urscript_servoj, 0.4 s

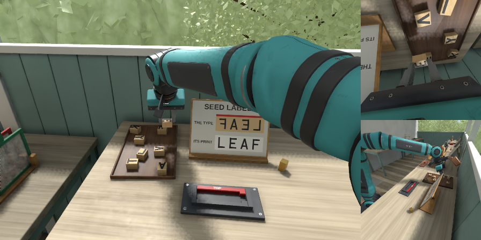R joints -45 6 96 -12 55 28, 617 498 101, 39 15 -91, -37 93 0, 33. Camera -29 231 475, 83 28 -48, 32 -95 0
servoj([-0.7810, 0.1099, 1.6697, -0.2061, 0.9658, 0.4904])
rq_move(179)

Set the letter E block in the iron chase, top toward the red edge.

servoj([-0.8495, 0.0571, 1.6906, -0.3362, 1.0943, 0.8794])
rq_move(201)
